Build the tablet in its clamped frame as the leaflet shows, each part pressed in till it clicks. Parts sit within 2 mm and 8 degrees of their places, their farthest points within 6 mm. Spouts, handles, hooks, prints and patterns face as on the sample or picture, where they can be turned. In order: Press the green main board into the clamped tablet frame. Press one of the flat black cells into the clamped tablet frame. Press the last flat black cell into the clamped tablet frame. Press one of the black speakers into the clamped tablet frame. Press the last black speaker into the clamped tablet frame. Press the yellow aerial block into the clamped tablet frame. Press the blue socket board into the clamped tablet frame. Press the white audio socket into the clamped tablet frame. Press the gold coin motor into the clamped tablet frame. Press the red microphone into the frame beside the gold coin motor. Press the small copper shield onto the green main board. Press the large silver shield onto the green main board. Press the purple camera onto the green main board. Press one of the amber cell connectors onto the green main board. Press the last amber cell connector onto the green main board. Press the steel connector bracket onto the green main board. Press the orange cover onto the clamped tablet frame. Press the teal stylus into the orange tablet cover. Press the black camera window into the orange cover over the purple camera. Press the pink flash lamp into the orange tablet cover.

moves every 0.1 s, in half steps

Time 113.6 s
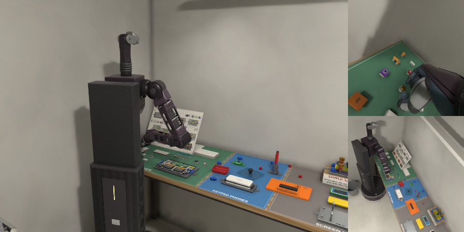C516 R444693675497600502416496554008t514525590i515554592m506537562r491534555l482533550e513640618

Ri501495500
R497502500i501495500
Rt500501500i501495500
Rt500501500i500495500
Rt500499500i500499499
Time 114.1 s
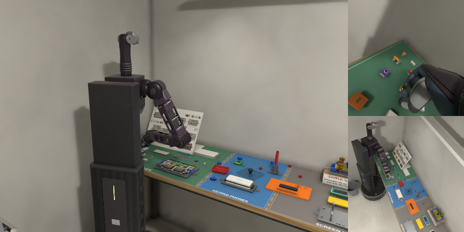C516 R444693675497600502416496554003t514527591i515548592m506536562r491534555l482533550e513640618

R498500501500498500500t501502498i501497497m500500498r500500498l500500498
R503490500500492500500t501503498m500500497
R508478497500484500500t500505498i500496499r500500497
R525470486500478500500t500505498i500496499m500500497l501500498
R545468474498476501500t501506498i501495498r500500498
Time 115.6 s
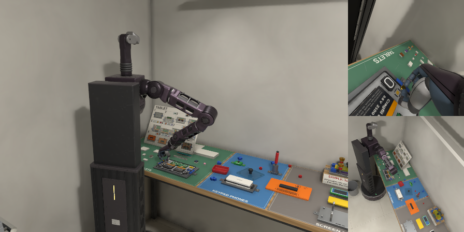C516 R487688649496600502414495551003t515527590i515547592m506538553r492535548l482535543e547602605

R506514495
Rr500501499
hold
hold
R498504501t501509496i502492496
R498510501
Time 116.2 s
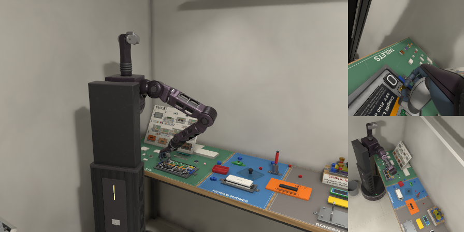C516 R488690649496600503416496554003t515528590i516548592m506538553r492536547l482535543e546603604

R498512501t501510496i502491495
R498508501t501507497i500493496
R498504501t501502499i499497498
Rt501498500i499501500
Rt500496500i500503500
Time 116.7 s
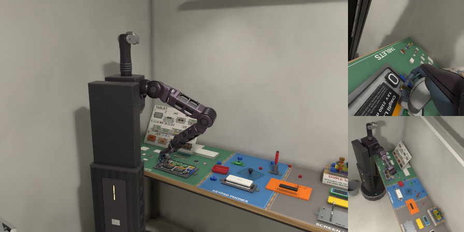C516 R488691649496600503416495554003t515527590i517548592m506538553r492536547l482535543e546604604

Rt500495500i500505500
Rt500499500
hold
R500500500
R500498500i499502501
R500494500498500497500i499502501
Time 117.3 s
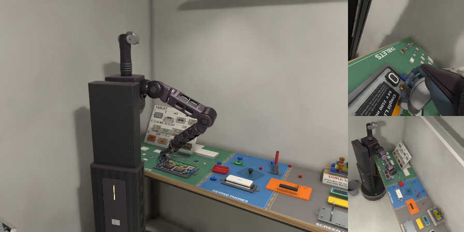C516 R488691649496600503416496553007t515525590i516552592m506538553r492536547l482535543e546603604

R497490500496500495500t500505500i499496500m500499509r500498509l501498507
R494486502493500490500i500494500
R494486502489500486500
R497492502493500488500t500503500i501494499
Ri500495499
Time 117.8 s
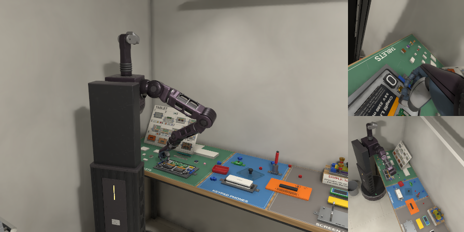C516 R488689649505600497416506554000t515530591i516546592m506537562r492534556l482533550e545604603

Rt500503500
Rt500504500
R497500502t500504500i500499500
R498504504496502495500t500502500
R499510506493502490500t501502498i501496498m500500499r500500499l500500499
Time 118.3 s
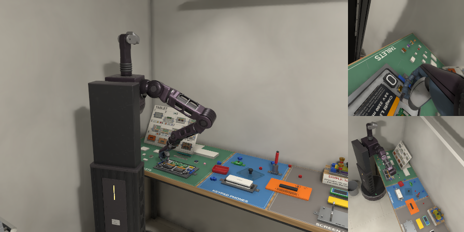C516 R488689649507600496416508554000t515534591i516544592m506537562r492534556l482533550e545605603

R498514504494500492500m500500498r500500498l500500498
R498516501t500502498m500500497r500500497
R500514500504500505500l500500498
R500512500507500512500t500503499m500500498r500500498
R502510499508500514500t501506498i501496498r500501498l500501499
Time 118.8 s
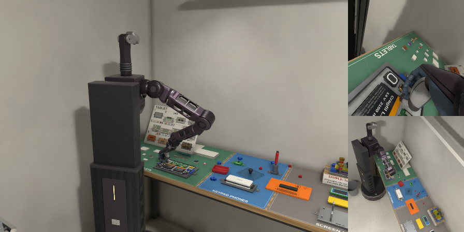C516 R488692649505600496416507554000t515533590i517541590m506537559r492534552l482533547e544607603

R502508499508500511500t501509496i501493496m500500498r500500498l500501498
R502504499505500506500m500500497r500500498
R500500497r500500498l500501498
R500500497m500500497r500500498
Rr500501498l500501498
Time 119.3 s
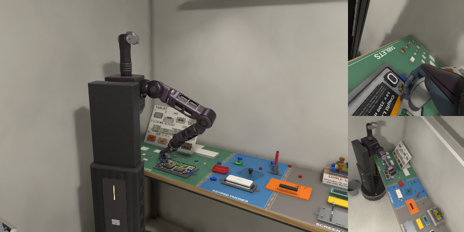C516 R488691649500600500416500554000t514534590i517541590m506537555r492534549l482535545e545605604

R498502497m500501498
hold
R496502498r499501499
R497504500
R497508500
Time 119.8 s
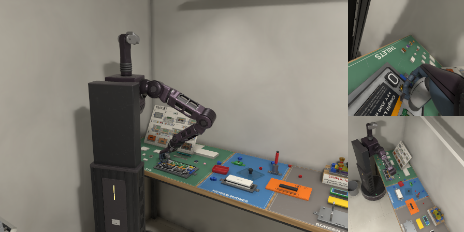C516 R488692649500600500416500554000t514534590i517541590m506538553r491536548l482535543e545605603

R497514500r500501499
R499520498
R499524498
hold
hold
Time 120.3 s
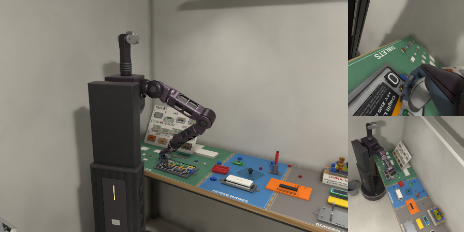C516 R487692649499600501416499554000t514532588i517540589m506538553r491536547l482535543e545605604

R500510497
R500496497
R499482498t501505499i500498499m500500502r500500501l500500501
R497472500t501498500i499505500m500499506r500499503l501498504
R497478500t501494501i499510501m500500506r500497506l500499504
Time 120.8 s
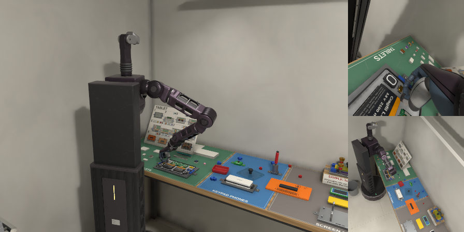C516 R488689649500600500416500554000t514533590i516543591m506537555r491536548l482534544e546603603

Ri499509501m499499506r500498506l500499503
R498498501m499500504
Rt500498500l500500501
R497498502t500495500i499505500r500500502l500500501
R489490506500492500500l501500501
